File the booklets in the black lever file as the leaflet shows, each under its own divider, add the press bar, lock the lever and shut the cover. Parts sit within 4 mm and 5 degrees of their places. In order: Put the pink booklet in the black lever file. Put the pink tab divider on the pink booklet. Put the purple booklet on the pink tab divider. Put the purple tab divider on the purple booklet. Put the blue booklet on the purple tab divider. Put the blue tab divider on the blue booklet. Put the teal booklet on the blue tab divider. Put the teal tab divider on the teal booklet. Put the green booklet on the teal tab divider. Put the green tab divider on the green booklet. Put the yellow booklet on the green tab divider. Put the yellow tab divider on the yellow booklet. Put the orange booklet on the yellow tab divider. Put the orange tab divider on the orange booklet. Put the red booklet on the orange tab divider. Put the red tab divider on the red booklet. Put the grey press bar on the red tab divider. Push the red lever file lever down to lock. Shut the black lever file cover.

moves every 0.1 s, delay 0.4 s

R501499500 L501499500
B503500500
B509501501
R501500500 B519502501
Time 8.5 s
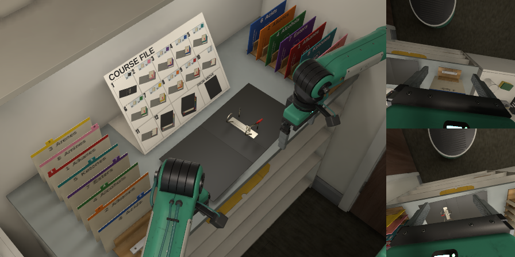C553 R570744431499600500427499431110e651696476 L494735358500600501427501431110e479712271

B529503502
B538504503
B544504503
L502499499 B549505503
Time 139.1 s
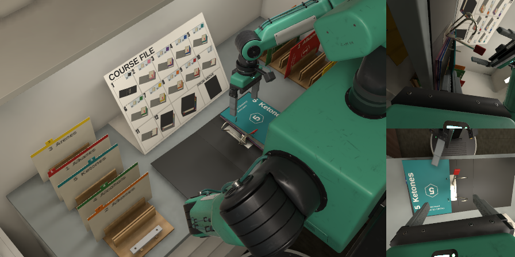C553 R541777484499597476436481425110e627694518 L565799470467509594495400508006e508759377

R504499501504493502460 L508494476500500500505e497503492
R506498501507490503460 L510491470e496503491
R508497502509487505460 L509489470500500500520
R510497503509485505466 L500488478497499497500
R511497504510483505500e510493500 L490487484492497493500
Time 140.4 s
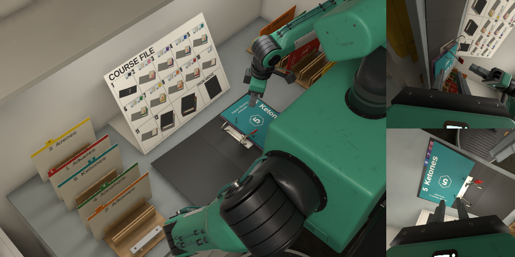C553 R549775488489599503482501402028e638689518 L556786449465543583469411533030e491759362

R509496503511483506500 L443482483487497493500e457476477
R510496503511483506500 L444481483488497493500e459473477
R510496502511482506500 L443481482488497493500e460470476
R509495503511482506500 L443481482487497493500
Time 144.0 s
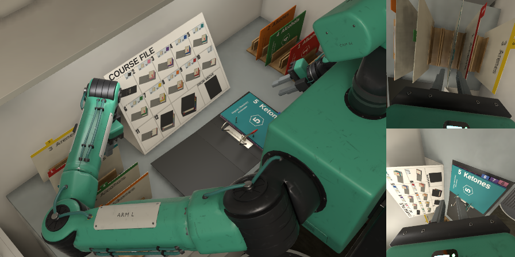C553 R568769495431569520562572469028e681677498 L435768433487598488431500572030e439713348

R500499499 L500501499
hold
hold
hold
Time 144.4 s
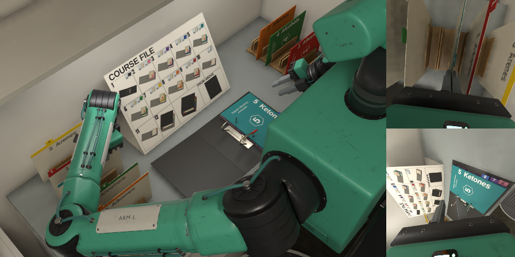C553 R568769495430569520562572469028e681677498 L434775432487598488431500572000e440716346

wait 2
L500492499501500501500
L500477499e494488498
L501460497503500503500
L504449494506500505500
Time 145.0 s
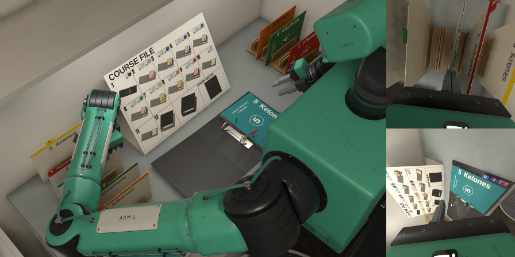C553 R568769495430569520562572469028e681677498 L434775432488598488431500572000e440716346

R501499496503499500500 L509449490510500510500
R500498493508497500500 L513457485515500515500
R500497489514494500500 L517461481519500518500
R499496485519491500500 L518463479520500519500
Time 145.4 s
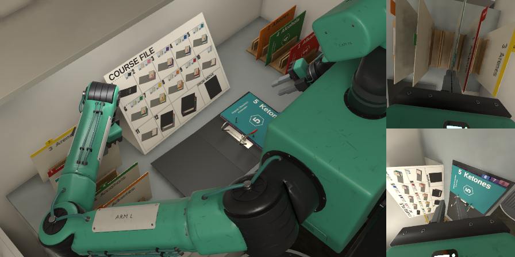C553 R567769495431569520562572469028e681677498 L435765432486598490431497572000e438712345

R499495483523490501500 L524464483516501515500
R499495482525489501500 L534467490509504509500
R499495482525489501500 L545473500500508502500
R499495482524489501500e486513508 L555481509490511494500e495485546
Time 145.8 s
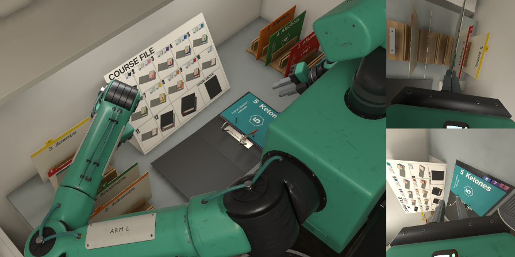C553 R567768493429566526564575483028e680678499 L441747426464593512435466568000e435707333

R499495482525489501500 L560488516484513489500e492467561
R499494482525489502500 L561491520483515489500e493453565
R499495480525489501500 L560496521484517491500e500452566
R499494479525489501500e491519501 L559501523487520493500e509464565
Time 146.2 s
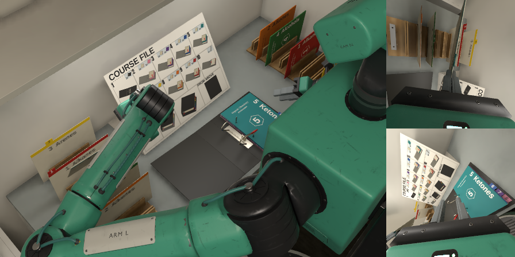C553 R567766485424554536563575521028e677683501 L456734423457587523444454569000e434706330

R499494479525489501500 L558507526489522495500e517487562
R500495480525489501500 L555512528492523497500e523503558
R498495479525489501500 L554515530493524498500e527506556
R498494479525489501500 L552515530494524499500
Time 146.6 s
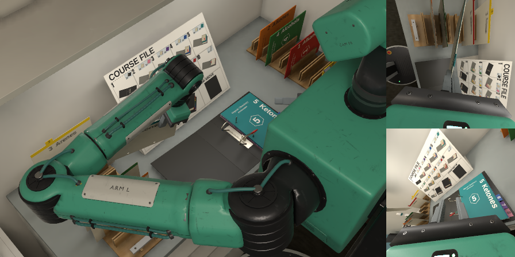C553 R566764477417539540556561556028e671689504 L481732432473596510457479588000e433689356

R498494479524489501500e498514496 L552515530495524499500
R499495478524489501500e500513495 L553515530495525499500
R497496480522490501500 L551516530496521499500
R493496486518492501500 L547517531497516499500
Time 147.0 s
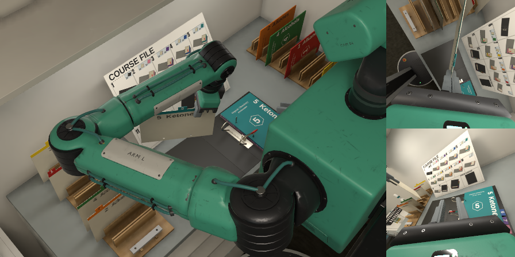C553 R565762468410522537543532585028e667698504 L507738446480598506493493600000e445687386

R486498493511495501500 L539516529498510499500
R479500499505498500500 L530513525
R481501502 L518509516
R490500501 L507504506
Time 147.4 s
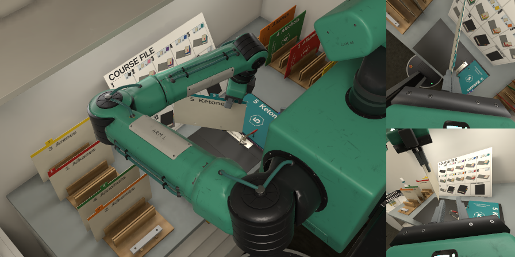C553 R564760461405512530531506595028e666702503 L527744458482598505521499598000e458689401

L501500500501500500500
R500499498
hold
hold
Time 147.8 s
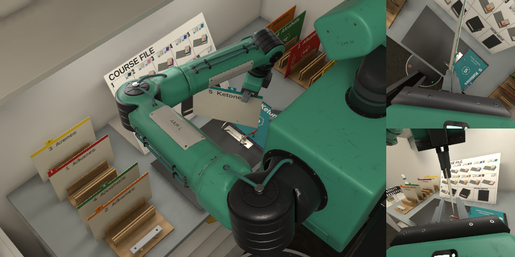C553 R557761462405510528528499596028e661706504 L538750467483599504527501596000e471693412

L499499499
R501500499
L499498498
hold
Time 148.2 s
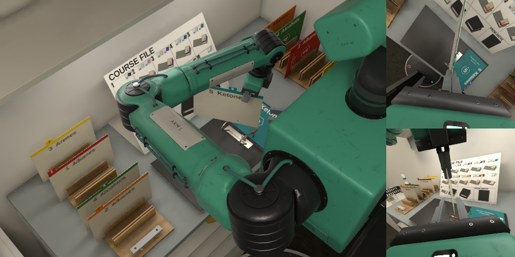C553 R557761462405510528528499596028e661706504 L538750467483598505528500596000e471693412

R500499498
hold
R498499499
R486500503
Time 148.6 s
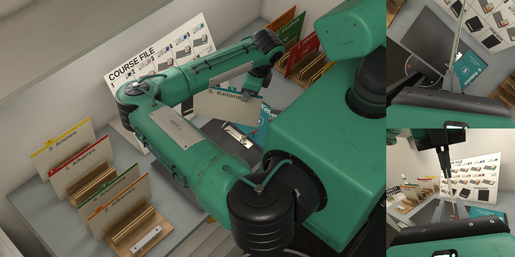C553 R557761462405510528528499596028e662706504 L537750467483599505528500596000e471693412

R474501506500499501490
R469502507
R472502507500500500479e480507506
R484501503e486503505
R494498500
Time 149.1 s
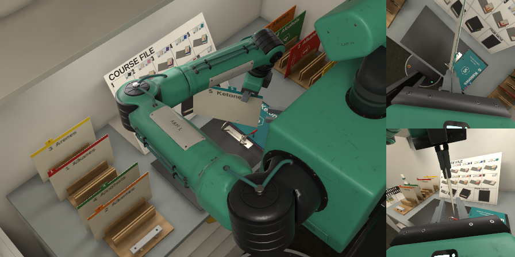C553 R552761463404509528528499596021e658707505 L538749467483598505528500596000e471693412

R497498499
hold
hold
hold
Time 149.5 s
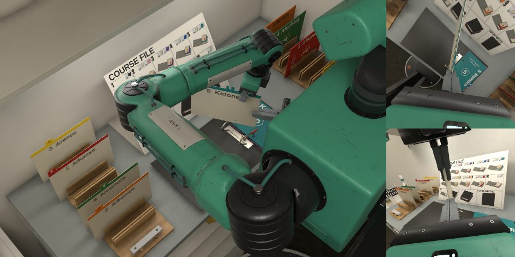C553 R545762465404509528528500596000e653709506 L536750468482598505527500596000e470692412

hold
L505500497500500498530
hold
L502499498
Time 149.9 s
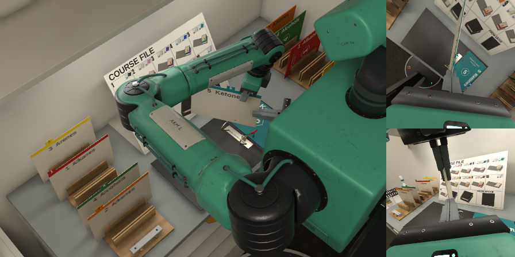C553 R545762465404509528528500596000e653709506 L536749467482598505527500596000e471692412

hold
hold
hold
L500497498500500500540
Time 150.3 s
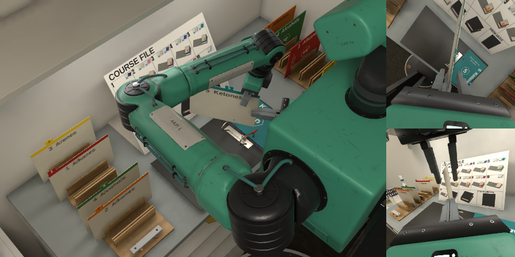C553 R544762466404509528528500596000e652709507 L538750467483598505527500596030e471693412

L500486498500500500540
R502499499 L500474499500500500540
R507501502496502502500 L500470499500500500540
R513503506490504504500 L500473499500500500538
R521504510485506507500 L500483498
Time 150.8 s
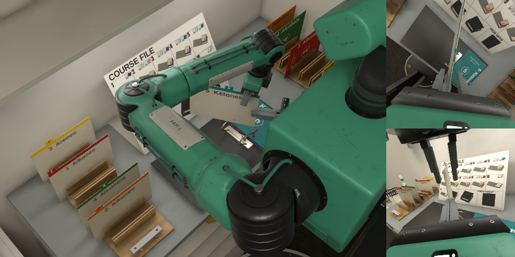C553 R544762466404509528528499596000e653709507 L538749467484599505527500596032e471693412

R527505513481507509500
R530506515479509509500
R530507516478509510500 L500501498
R530508516478509510500e513492496 L501506500501503500500
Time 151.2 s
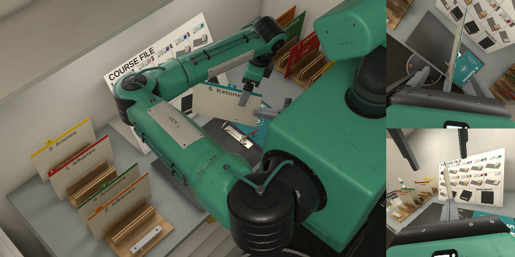C553 R548763468405508531531510594000e657708505 L537738467484599505527500596110e470687413

R529509515478509510500e510493497 L503512503501505499500
R523511510478509511500 L506518506501508498500
R517515505478509513500 L508523508501510498500
R510519500479509514500 L509528509501512497500
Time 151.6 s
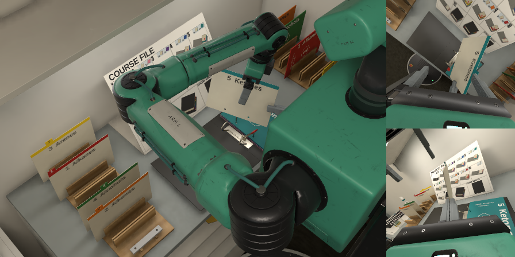C553 R561766475408506540538542582000e664705503 L538737467484599505528500596110e470687413

R505522496480509515500 L510531510501513496500
R503522495481509515500 L510532511502513496500
R503522494481509515500e485528493 L510532511502512497500
R503523494480509515500e485527492 L510532510502509498500
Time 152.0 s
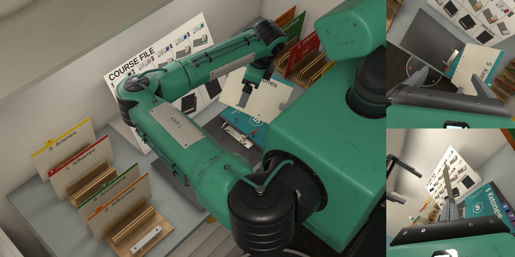C553 R570772479413504549537572558000e664709501 L540746471487599508540498592110e472692413

R503523494480508515500e487525490 L510531509501506498500
R501522494482506514500 L509528507501504499500
R499520494484504513500 L507523505
R498516495488502511500 L506519504
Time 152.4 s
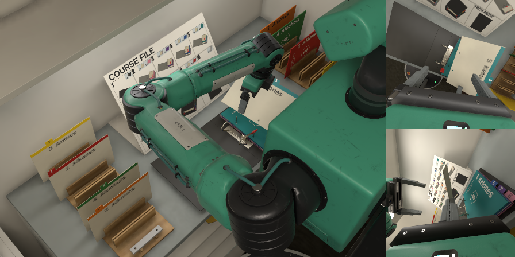C553 R571782477419501559524592531000e658721498 L544760476493599511555495583110e476699413

R497510496491501508500 L504513503
R498505497495500504500 L502507501
hold
L500499498
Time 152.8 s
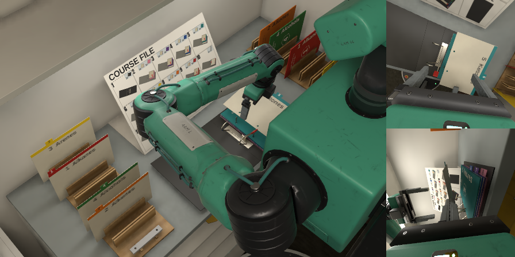C553 R571791475424501565505600505000e654729493 L548772479495599512559493580110e481705414

hold
hold
hold
hold
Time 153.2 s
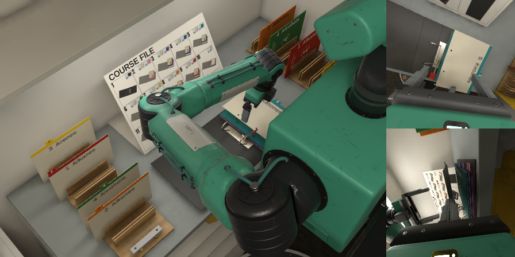C553 R571793475424500565499600499000e654730493 L549775480495599512559493581110e482706414

R500498498
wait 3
R497500497
R494501496500501500500
R495502496499501499500
R498501497498501498500
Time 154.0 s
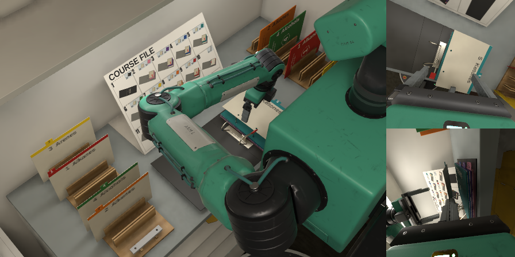C553 R571793474424500565499600499000e654730493 L549775480495599512559493581110e482706414

R499501498496500496500
R500502499496500496500
R500501499497500497500
R500500499
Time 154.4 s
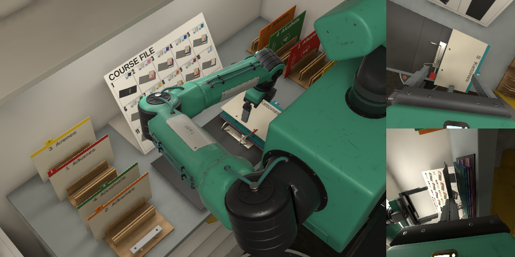C553 R569794473425503566501600497000e653732492 L549775480495599512559493581110e482706414

hold
hold
R500505499
R500510499500500500514e494505500
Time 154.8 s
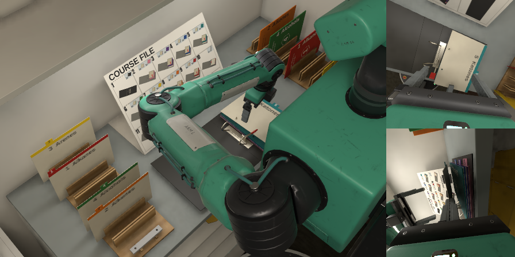C553 R569795474425509566505600493000e654730493 L549775480495599512559493581110e482706414

R500508499500500500507
hold
hold
R502499497 L500499498500499500460
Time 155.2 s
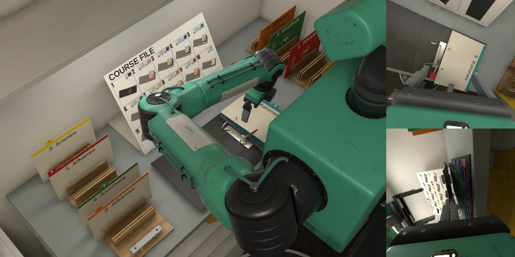C553 R569796474425509566505600493004e654731493 L549775480495599512559493581110e482706414

R510497490 L499499496502498499460
R518494483500500500505 L498498493504496498460
R523491479 L496498490506494498460
R521488481500500500522 L495498487507492498465
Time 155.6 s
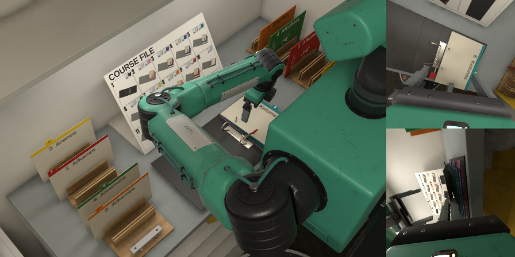C553 R569798474425509566505600492004e652732493 L549775480495599512558493581104e482706414

R514488492497498496500 L493498485508490497500e482503486
R506488505494496492500 L492498484509489496500
R503485515490494488500e517455522 L491498484510488497500
R503481520487493485500e522442523 L492498483510487497500
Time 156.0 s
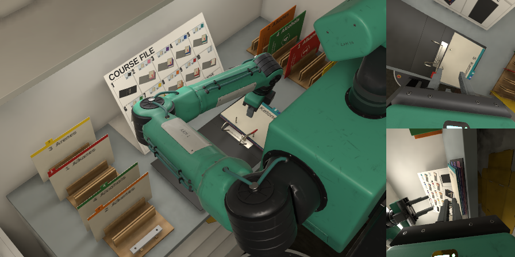C553 R578795466425509566505600492029e657731491 L547774477496598519551485585029e476707410

R502478526484493483500 L492497483511487496500
R500477531482495483500 L491497482511488496500
R494477539482498484500 L491497482510488497500
R490477544482500485500 L491497482510488497500
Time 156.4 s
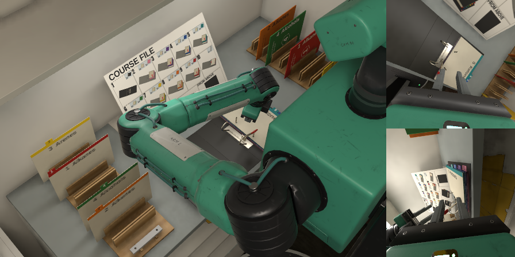C553 R580790470424526559519596482030e662721495 L544774471496595531537473589029e470709405

R489480540484501487500 L492498485509489497500
R490482535486502489500 L492497487508491498500
R491484531488502490500 L494497488507492498500
R492485530489502490500 L494498488507492498500
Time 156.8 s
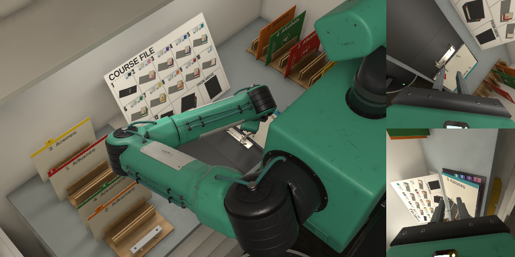C553 R579781485431557544542581460030e674692500 L540773464495590544519458589029e464714396

R493485530489501490500 L494498488507492498500
R493485530489501491500 L494498488507492498500
R493485533489502489500 L494497488507492498500
R493485536489503487500 L492497486508491497500
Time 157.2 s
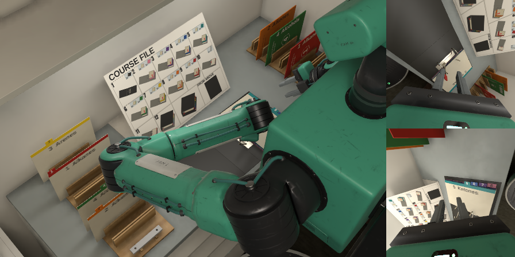C553 R574773503444577531554562443030e681678498 L537772459491584554504446584029e460720387

R494485541490502485500 L491497485509490497500
R498487548492502482500 L491498483509488497500
R502489554495502479500e465501523 L491497482510488497500
R506492557500502477500 L490497483510488497500
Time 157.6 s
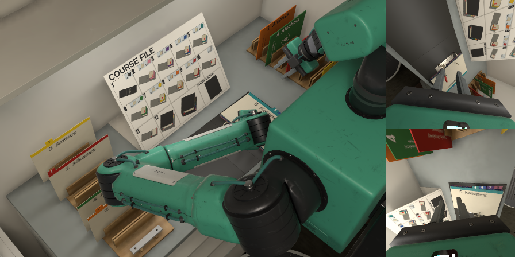C553 R571767518458589519560543433030e678677501 L534771454487578561492438578029e458725380

R508494558503501476500 L491497484509490497500
R510497556505501476500 L493497486508491498500e500508486
R510497548505501479500 L494498489506493498500
R508498537504501483500 L496498491505494499500
